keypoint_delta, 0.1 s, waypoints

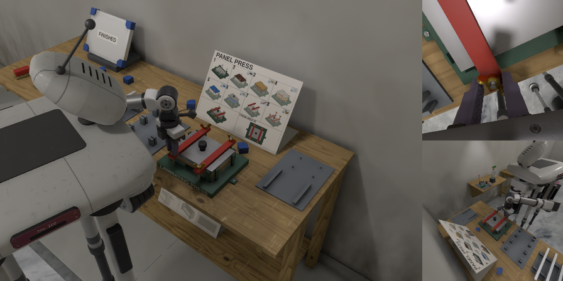R -144 927 1046, 1 100 0, 63 0 -78, 25. Base. Camera 1029, 0 65 76, 100 1 0

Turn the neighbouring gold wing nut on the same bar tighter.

R498500500535500503465500493 B500500500
